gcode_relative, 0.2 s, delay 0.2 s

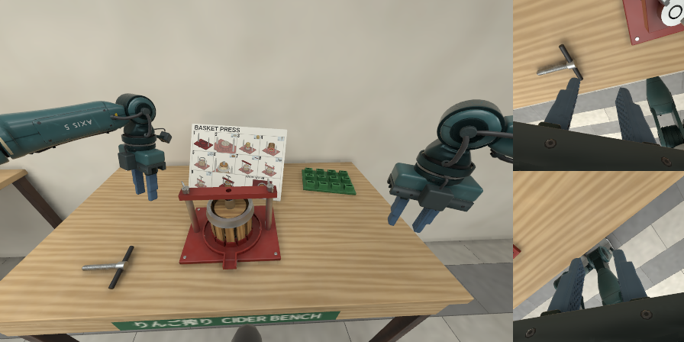R 366 -324 249, 0 -1 -100, -45 -89 1, 34. L 502 270 234, -21 12 -97, -53 -85 1, 42. Base. Head -2 34. Camera 118 -3 553, 83 -3 -56, -4 -100 0

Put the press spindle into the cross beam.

T2 G91 G1 X-15.4 Y30.4 Z-12.7 A5.0 B4.1 C-12.5 S42.0
